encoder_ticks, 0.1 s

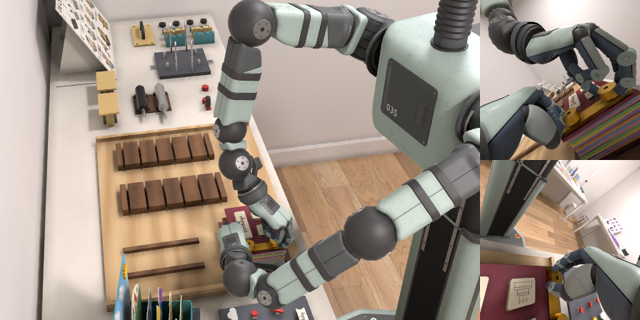R joints 113 2 6 105 -28 -25 -112, 363 -78 83, 0 -1 -100, -52 85 -1, 17, tips 12 26 104, 20 53 105, 5 57 106, -8 34 54. L joints 69 0 39 42 -45 -51 -69, 434 -116 72, -34 -50 -79, 8 83 -56, 0, tips 18 -37 68, 14 -41 105, 5 -36 63, -8 -34 56. Torso joints 816. Base. Camera 905 812 1087, -36 -71 -60, -89 45 1
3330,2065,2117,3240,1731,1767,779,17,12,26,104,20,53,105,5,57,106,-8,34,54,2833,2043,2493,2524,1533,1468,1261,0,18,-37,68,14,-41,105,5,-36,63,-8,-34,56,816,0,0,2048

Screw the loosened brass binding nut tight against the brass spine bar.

3339,2156,2149,3349,1771,1990,931,2,14,42,98,18,45,102,4,45,101,-8,34,52,2829,2041,2492,2519,1537,1469,1260,0,18,-36,68,15,-35,102,5,-36,63,-8,-34,56,815,0,0,2048
